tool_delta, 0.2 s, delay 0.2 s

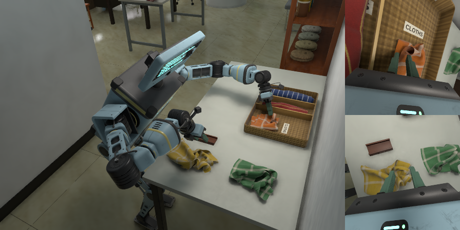R 73 867 966, 46 83 31, 80 -23 -56, 41. L 489 980 1276, 18 82 -54, -42 -44 -79, 20. Base. Camera 1825, -4 60 80, 100 7 0

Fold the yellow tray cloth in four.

R500500500 L501497471500500500503 B500500500
